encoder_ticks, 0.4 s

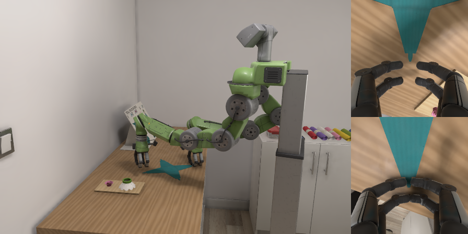R joints -18 -46 92 55 45 -128 108, 394 -101 -2, -2 -1 -100, 71 -71 -1, 6, tips 18 -12 130, 18 10 130, -18 6 130, -18 -6 130. L joints -8 24 44 37 46 -131 10, 623 128 41, 2 2 -100, -71 71 0, 24, tips 18 20 130, 18 -20 131, -18 -20 131, -18 20 131. Torso joints 627. Base. Camera -142 1403 657, 39 -89 -22, -91 -40 0
1849,1526,3097,2671,2565,589,3281,6,18,-12,130,18,10,130,-18,6,130,-18,-6,130,1959,2320,2548,2470,2577,558,2164,24,18,20,130,18,-20,131,-18,-20,131,-18,20,131,627,0,0,2048

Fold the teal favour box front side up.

1848,1528,3095,2669,2564,589,3280,0,18,-9,129,18,4,128,-18,2,128,-18,-3,128,1960,2323,2536,2471,2568,571,2155,24,18,20,131,18,-20,131,-18,-20,131,-18,20,131,627,0,0,2048
